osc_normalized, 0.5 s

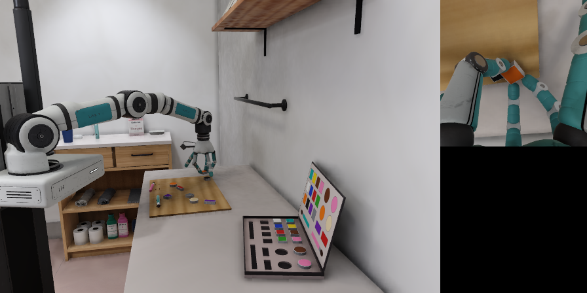R 454 637 50, 0 0 -100, 71 71 0, 27, tips 0 -22 146, 105 -34 136, 12 17 146, -12 17 146, -104 -34 137. Base. Camera 717 -851 474, -12 97 -20, 99 12 -2

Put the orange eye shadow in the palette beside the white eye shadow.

[0.325, -0.553, 0.036, 0.001, 0.001, -0.216, 0.85, 0.000, 0.000, 0.000, 0.000, 0.000, 0.000, 0.000, 0.000, 0.000, 0.000, 0.000, 0.000, 0.000, 0.000, 0.000, 0.000, 0.000, 0.000]
